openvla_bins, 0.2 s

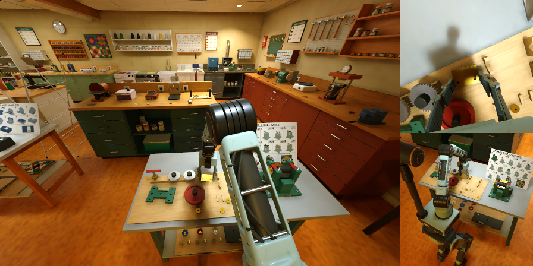R 42 262 792, -1 84 54, 100 6 -8, 67. Base. Camera 678, 0 -84 -54

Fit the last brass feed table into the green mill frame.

132 115 119 128 128 128 108 128 128 128
